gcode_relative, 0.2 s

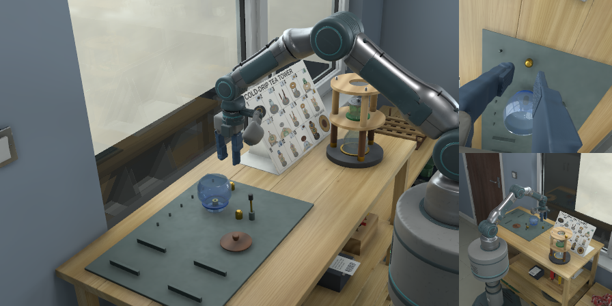R 700 2 120, 0 0 -100, -100 -1 0, 36. Base. Camera -195 1255 946, 52 -72 -46, -82 -57 -4

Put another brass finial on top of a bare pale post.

G91 G1 X1.2 Y2.1 Z-33.1
